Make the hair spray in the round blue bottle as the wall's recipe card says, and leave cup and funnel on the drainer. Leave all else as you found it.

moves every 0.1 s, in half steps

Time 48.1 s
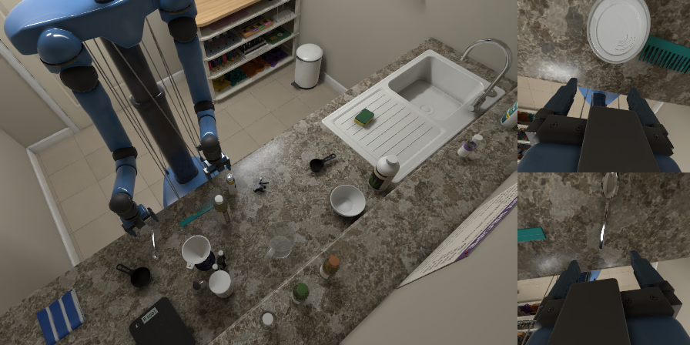C558 R368785362500600500422500437094e343752434 L443785425500600500422500437094e425751499

hold
R500488500494500499500 L500490500496500499500
R501470496487500495500 L500472498488500497500
R503442495475500491500 L501446494477500495500
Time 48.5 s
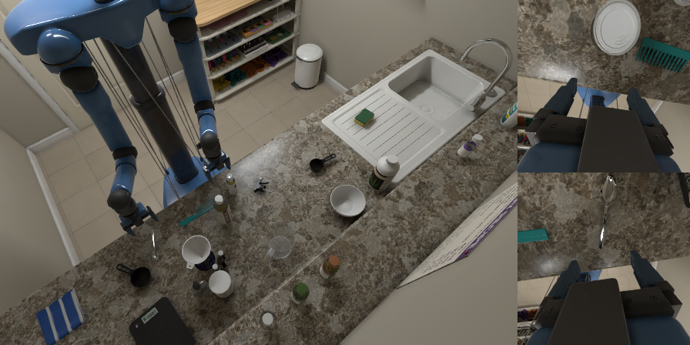C558 R368781361503600493422497438094e342752435 L443781425501600494422497437094e424751500

R504414493466500487500 L502420492467500491500
R511402494463498484500 L509410498464500488500
R521408496467496481500 L522414503466502487500
R535420497476490479500 L543428511475504484500
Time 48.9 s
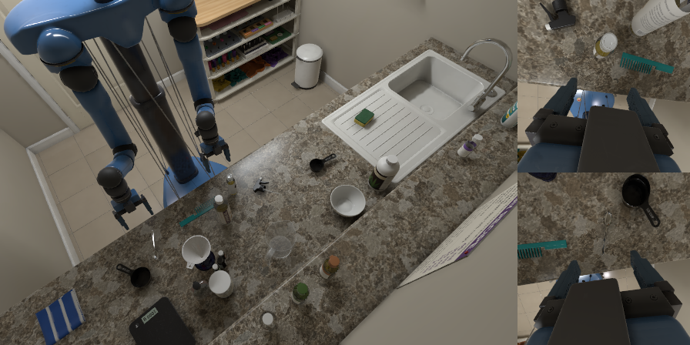C558 R372760360516593468423492437094e341753439 L447762425510594468421488440094e423753506

R549434500485486476500 L564442518483506482500
R561444503490482478500 L578456527490508481500
R567448504494480478500 L587464533496508483500
R568448506492478478500 L592466538495508485500
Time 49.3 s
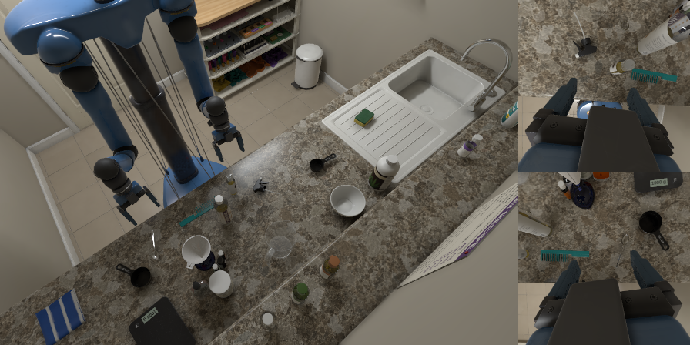C558 R385748361536587465431499427094e343752436 L464753431520590461416495446094e426753508

R566448506487478477500 L592466540495510487500
R554456505482482478500 L592466540494510491500
R538468504484488480500 L590466538491510492500
R524482501489494485500 L591466536484512488500
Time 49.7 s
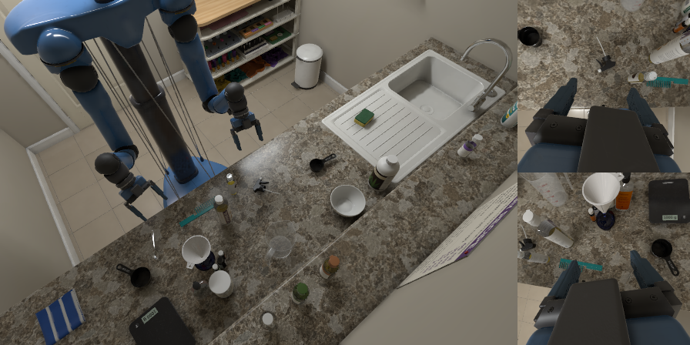C558 R396740362553575461440500420094e343752436 L484745439523585453411498454094e433752508

L589466533477512485500
R500498500 L574470528477508485500
L551478519484504488500
L528488510491502494500
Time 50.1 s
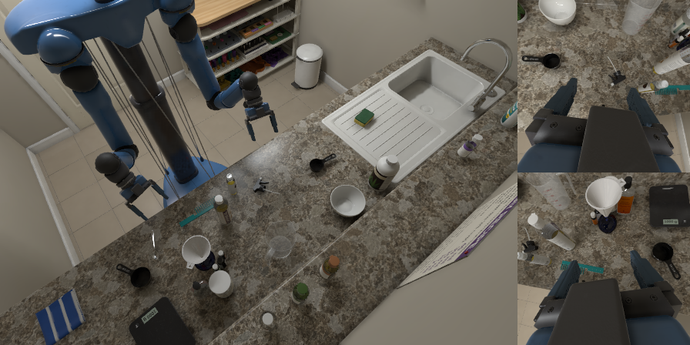C558 R396739362554574460441500419094e343752437 L499739445527575440409500459094e437752513

L510494502497502497500
hold
hold
hold
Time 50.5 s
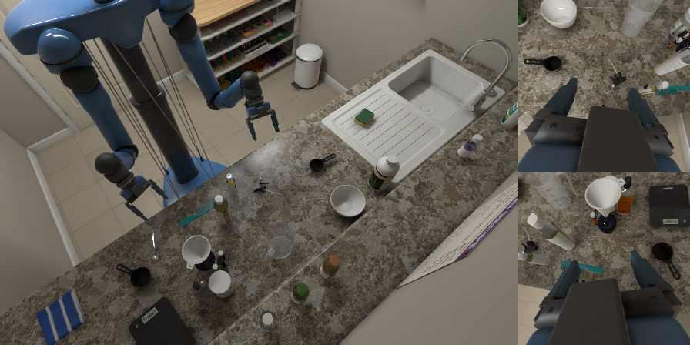C558 R396739362554574460441500420094e343752437 L499739445527574439408500460094e438752513

E510495
E535485
E565471
R500500500 L500500500 E586462
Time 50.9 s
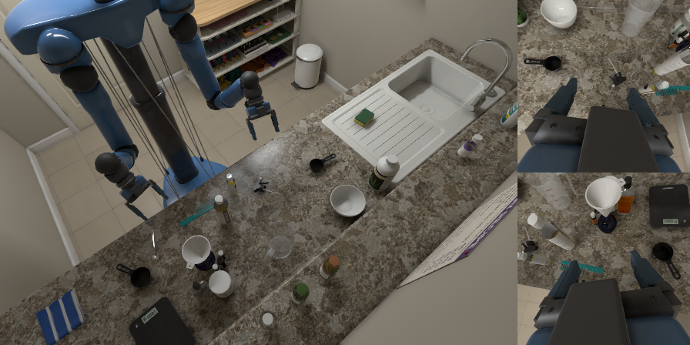C558 R396739362554574460441500420094e343752437 L499739445527574439408500460094e438752513

E586462
E565472
hold
hold
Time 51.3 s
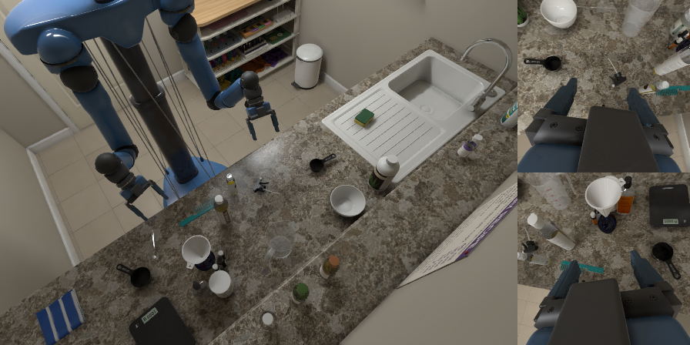C558 R396739362554574460441500420094e343752437 L499739445527574439408500460094e438752513

hold
hold
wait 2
R502498501500498500500
R506496502498494496500 L498496496496504499500
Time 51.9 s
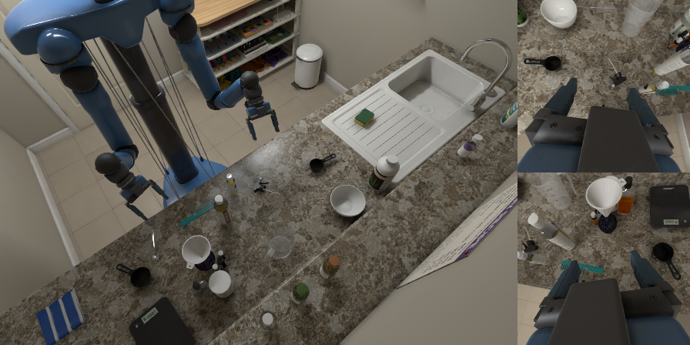C558 R397739362555574461442500419094e343752437 L499739445527574438408500460094e438752513

R513492503495488491500 L494492488490512497500
R523486503491478483500 L490486477481522495500
R532482505488470476500 L489482469474528495500
R535478507488468473500 L487478467471532492500
